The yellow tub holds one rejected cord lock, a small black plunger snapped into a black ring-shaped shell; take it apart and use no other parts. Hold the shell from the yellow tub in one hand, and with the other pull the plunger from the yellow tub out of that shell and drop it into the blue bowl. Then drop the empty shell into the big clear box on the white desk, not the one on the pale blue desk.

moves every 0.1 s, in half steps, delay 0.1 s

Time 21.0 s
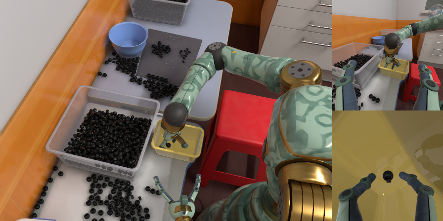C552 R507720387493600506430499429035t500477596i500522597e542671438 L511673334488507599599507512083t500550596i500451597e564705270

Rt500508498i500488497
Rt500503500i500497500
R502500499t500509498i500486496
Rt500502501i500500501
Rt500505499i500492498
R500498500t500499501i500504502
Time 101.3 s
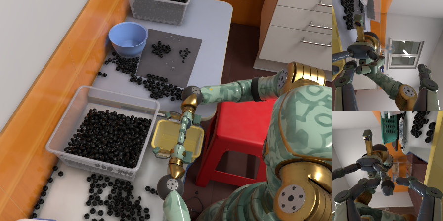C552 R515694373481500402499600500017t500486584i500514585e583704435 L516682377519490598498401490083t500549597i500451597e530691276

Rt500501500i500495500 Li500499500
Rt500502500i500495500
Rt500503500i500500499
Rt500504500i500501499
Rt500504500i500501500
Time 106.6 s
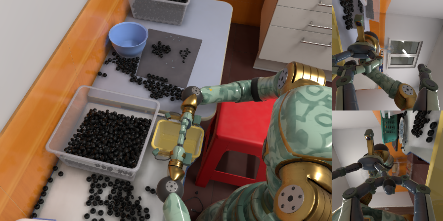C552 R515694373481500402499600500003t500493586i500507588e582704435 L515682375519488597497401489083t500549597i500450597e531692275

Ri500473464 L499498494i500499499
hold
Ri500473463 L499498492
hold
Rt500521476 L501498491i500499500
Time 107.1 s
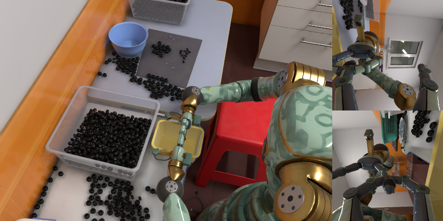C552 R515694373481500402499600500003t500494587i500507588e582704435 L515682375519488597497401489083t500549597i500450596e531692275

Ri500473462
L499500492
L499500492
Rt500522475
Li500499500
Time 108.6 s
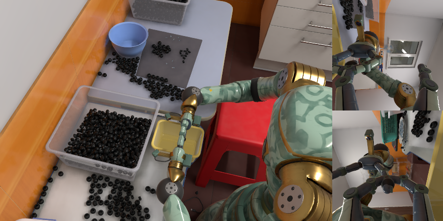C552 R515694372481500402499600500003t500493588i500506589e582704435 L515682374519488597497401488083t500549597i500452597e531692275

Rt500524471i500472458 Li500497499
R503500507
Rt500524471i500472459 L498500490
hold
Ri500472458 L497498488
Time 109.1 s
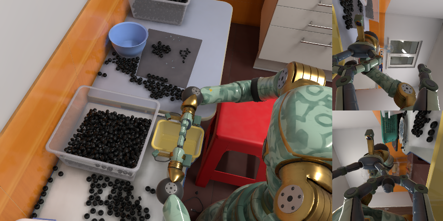C552 R515693372481500402499600500002t500494589i500506590e582704435 L515682374519488597497401488083t500549597i500451597e532692274

hold
Rt500524470 L497498488i500497498
hold
Ri500472457
hold
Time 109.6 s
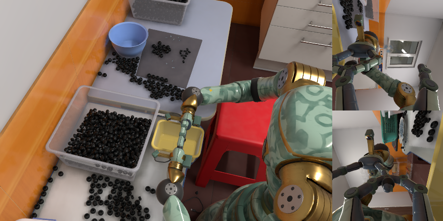C552 R515694372481500402499600500002t500494589i500506590e582704435 L515681374519488597497401488083t500549597i500451597e532692274

Li500496498
L497500488
Ri500471457
hold
hold
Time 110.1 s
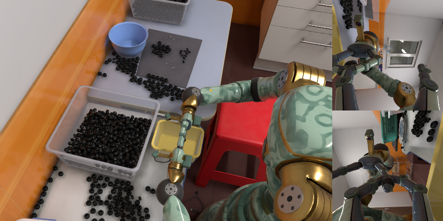C552 R515694372481500402499600500002t500494589i500506590e582704435 L515682374519487597497401488083t500549597i500451597e532692274

Rt500525469 L496500486
Ri500471456
L496500486
L496498486
Li500495498
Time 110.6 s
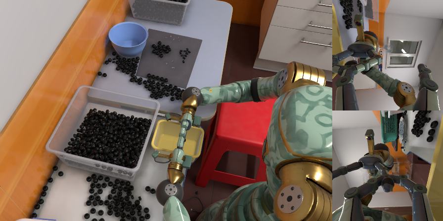C552 R515694372481500402499600500002t500493590i500506590e582704434 L515682374519487597497401488083t500549597i500452597e532692274

Rt500525468 L496500486
hold
hold
hold
L496498486i500495497
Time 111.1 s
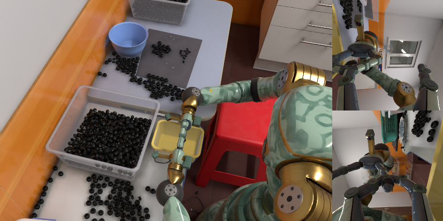C552 R515693372481500402499600500001t500493589i500505590e582704434 L515682373519487597497401487083t500549597i500452597e532692274

L496498485i500494497
hold
L496500485
L495500483i500495497
hold
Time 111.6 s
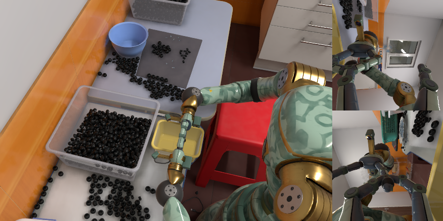C552 R515693372481500402499600500001t500493589i500505590e582704434 L515681373519487597496401487083t500549597i500451597e533692274

Li500494496
Ri500472455
hold
hold
Li500493496
hold
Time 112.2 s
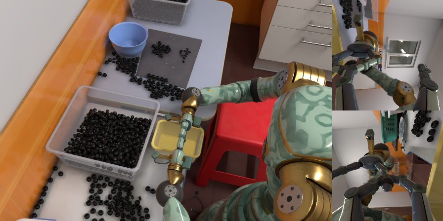C552 R515694371481500402499600500001t500493590i500505591e582704434 L515681373519487597496401487083t500549597i500451597e533692274

hold
hold
hold
Li500493496
hold
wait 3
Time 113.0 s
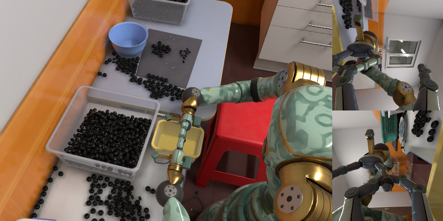C552 R515694371481500402499600500001t500493590i500505590e582704434 L515681373519487597496401487083t500549597i500451597e533692274

Li500492496
hold
hold
hold
hold
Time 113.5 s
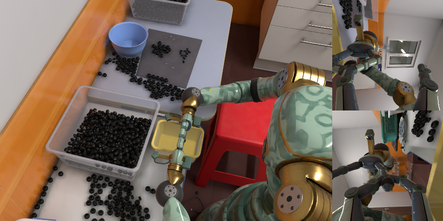C552 R515694371481500402499600500001t500494590i500505591e582704434 L515681373519486597496401487083t500549597i500451597e533692274

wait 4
R503500518 L497500488
R502500521 L496500491
R501500523 L494500492
R501500523 L494500492
R503500523 L496500491
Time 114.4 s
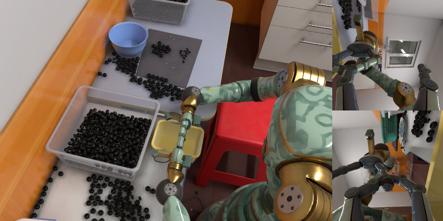C552 R515694373481500402499600500001t500493590i500505591e582704435 L515681374519486597497401487083t500549597i500451597e532692275

R504500524 L496500491
R504500524 L496500491
R502500525 L494500492
R502500525 L494500492
R504500524 L495500489
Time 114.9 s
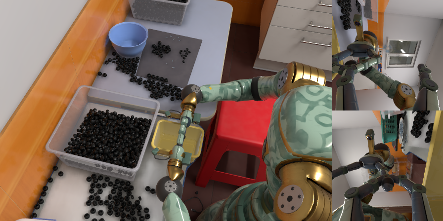C552 R515694375481500402499600500001t500493590i500505591e583704435 L515681376520486597497401487083t500549597i500451597e531693276

L494500487
hold
R503500516
hold
Li500493495
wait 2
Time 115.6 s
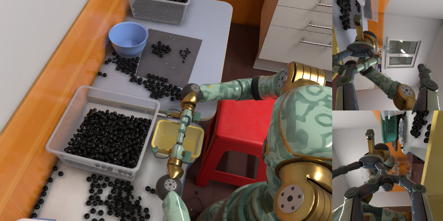C552 R515694376481500402499600500001t500493590i500505591e583703436 L515681377519486597496401487083t500549597i500451597e531693277

hold
Li500493496
hold
hold
hold
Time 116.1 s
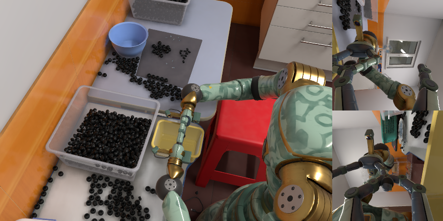C552 R515694376481500402499600500001t500493590i500505591e583703436 L515681377519486597496401487083t500549597i500451596e531693277

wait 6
Li500493497
hold
hold
hold
Li500493496
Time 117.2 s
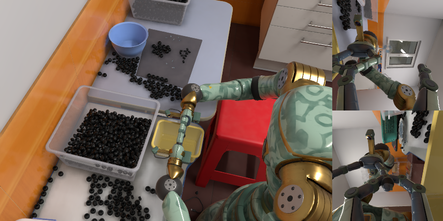C552 R515694376481500402499600500001t500493590i500505591e583703436 L515681377519486597496401487083t500549597i500451597e531693277

hold
hold
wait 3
Li500493495
hold
hold
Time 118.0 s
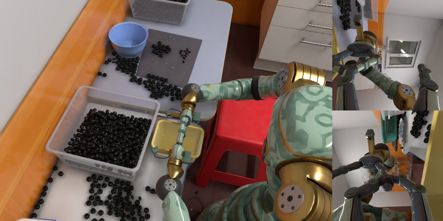C552 R515694376481500402499600500001t500493590i500505591e583703436 L515681377519486597496401487083t500549597i500451597e531693277

hold
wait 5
Li500493496
hold
hold
hold
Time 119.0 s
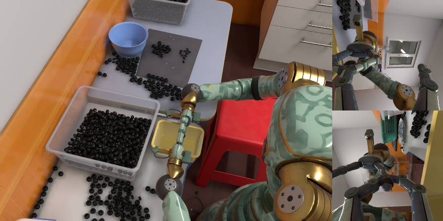C552 R515694375481500402499600500001t500493590i500505591e583703436 L515681377519486597496401487083t500549597i500450596e531693277

Li500494497
hold
hold
R503498518
hold
R504500520
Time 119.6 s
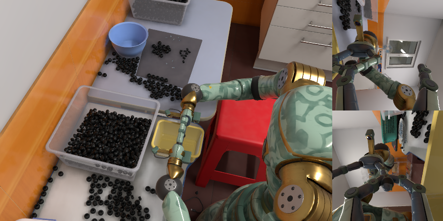C552 R515693376481500402499600500001t500493590i500505591e583703436 L515681377519486597496401487083t500549597i500451597e531693277

hold
R504500520 Li500493496
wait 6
Li500493495
hold
Li500492495
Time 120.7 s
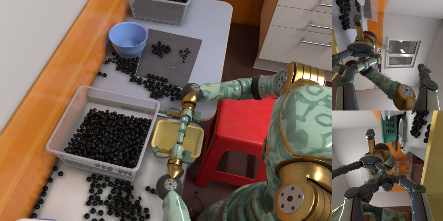C552 R515693376481500402499600500001t500493590i500505591e583703436 L515681377519486597496401486083t500549597i500451597e531693277

hold
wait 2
L493502479
R503500516 L492502477
L492502475
R501498517
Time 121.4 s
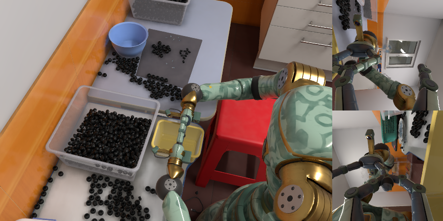C552 R515694376481500402499600500001t500493590i500505591e583703436 L515681377520486597496401486083t500549597i500451597e531693277

R501498517 L492500475
hold
R501500517 L492502475
Ri500472454 L492502475
R503500516 L492500475
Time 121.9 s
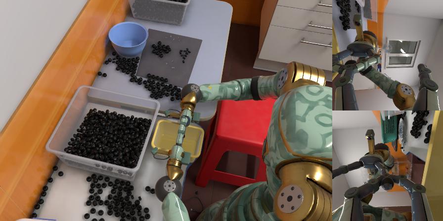C552 R514694375481500402499600500001t500493590i500505591e582703435 L514681376520486597496401486083t500549597i500451597e531693277

R503500516
L492500477
Ri500472453 Li500493496
hold
hold
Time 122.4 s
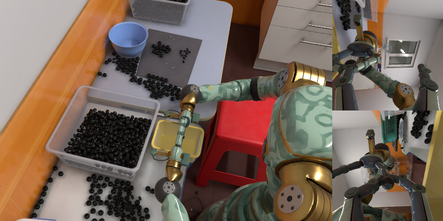C552 R514694375481500402499600500001t500493590i500505592e582704435 L514681375520486597496401486083t500549597i500450597e532693276

R503500518 L495502483
L496502485
R503500516 L495500489
R502500514 L496500491
L496502491i500494497
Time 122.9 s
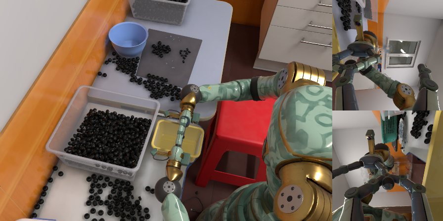C552 R514694375481500402499600500001t500494589i500505591e582704435 L514681376519486597496401486083t500549597i500450596e531693276

R502498510 L499502492i500495497
L498500494
R503498507 L498500496i500496498
R502498506 L499502498i500497498
R502498504t500524470 L499500498
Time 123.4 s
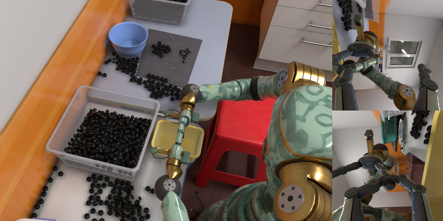C552 R514694375481500402499600500000t500494589i500506591e582703435 L514681376520488597497401488083t500550597i500448596e530692277

R503498501i500471454 L500500500i500499499
L501500502
Li500501500
Rt500523472
R502498499 Li500503501
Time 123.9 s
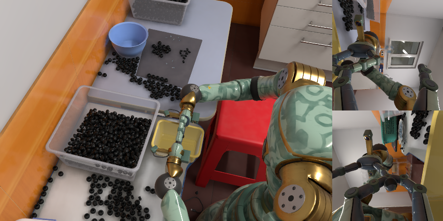C552 R514694375481500402499600500000t500496587i500507591e582703435 L514681377519489598497401490083t500550597i500447595e529691277

hold
Rt500522475i500470457 Li500503501
Rt500518481i500474469 Li500504501
Rt500505492i500488484
Rt500490497i500508493 Li500504502
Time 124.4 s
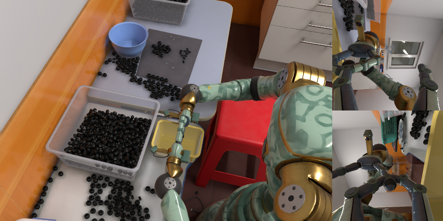C552 R514694375481500402499600500001t500495588i500507591e582704435 L514682377519490598497401490083t500550597i500448595e529691277

Rt500487498i500511494
Rt500487498i500513495
Rt500493500i500508499
Rt500499500i500503500
Rt500502499i500500501
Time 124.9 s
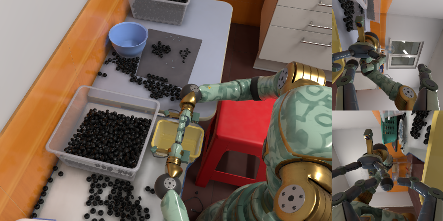C552 R514694375481500402499600500027t500480585i500518583e582704435 L514682377519490598497401490083t500549597i500452597e529691277

Rt500502499i500499501
Li500499500
Li500499499
Li500499499
hold
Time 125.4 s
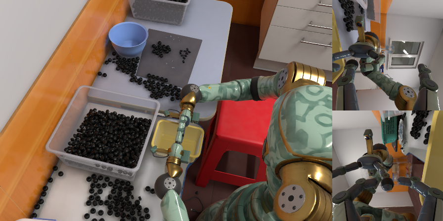C552 R514694375481500402499600500025t500482584i500518585e582704435 L514682377519490598498401490083t500549597i500452597e529691277

hold
Li500499500
hold
hold
hold
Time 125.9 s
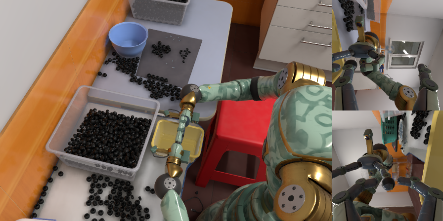C552 R514694375481500402499600500024t500482584i500517585e582704435 L514682377519490598498401490083t500549597i500450596e529691277

hold
R504496514
R507496527
R511496535
R511494535t500504500i500495500
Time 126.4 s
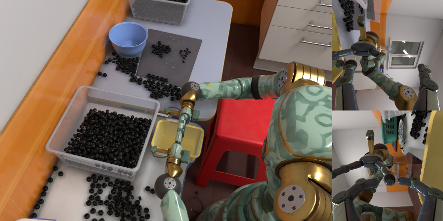C552 R514693378481500402499600500024t500482584i500517585e583703437 L514682377519490598498401490083t500549597i500450597e529691277

R509494535506502499500
R507492532512504497500i500495500 L502500499499500498500t500496500
R507492521518504497500t500503500i500497500 L502502499497498493500t500495500
R504492509523504497500 L501504502494498485500
R502490504525506498500t500501499i500495498 L499506503491498480500t500496499
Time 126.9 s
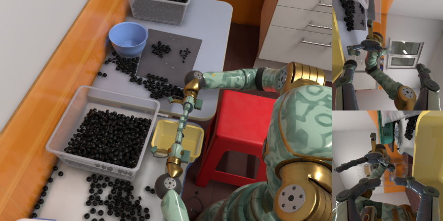C552 R516692387478508403501600508015t500487584i500512585e587698442 L514682377518490598495401491083t500546597i500450597e529691276

R502490504527506497500t500501500i500499500 L499508503491498478500t500497500
R503490503527506497500t500503498i500494497 L501508502491496478500t500497500
R503492501527506497500t500501501i500502501 L501506502491496478500t500497500
R501492502526506495500t500500501i500502501 L499506503491496478500
R502490504526506495500 L499506503492496477500t500498500
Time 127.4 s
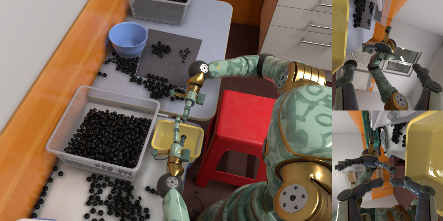C552 R516691388474532409505595532008t500490583i500508583e586689449 L513684378514495599476403499080t500541597i500450597e527688276

R503490503527506497500 L499506503492496477500
R503492501527506497500 L499508503493496479500t500499500
R501492502526504495500 L498508501491496480500t500501500
R502492504526504495500 L498506501491496478500t500497501i500512503e496494502
R502490504527506497500 L499506503492496477500t500486501i500529504
